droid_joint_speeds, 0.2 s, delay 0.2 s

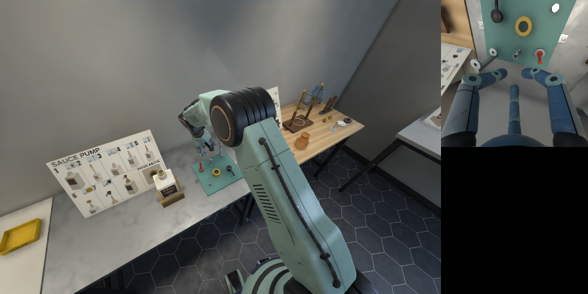R joints -14 43 79 -22 47 -51, 603 85 168, 15 -22 -96, 20 96 -19, 30, tips 0 -23 146, 20 11 146, -19 11 146. Torso joints 285. Base. Camera 47 185 795, 64 -21 -74, -31 -95 0

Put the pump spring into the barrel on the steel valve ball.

[0.13, 0.32, -0.25, 0.32, 0.05, -0.35, 0.79, 0.000, 0.000, 0.000, 0.000, 0.000, 0.000, 0.000, 0.000, 0.000, 0.000, 0.000, 0.000, 0.00]
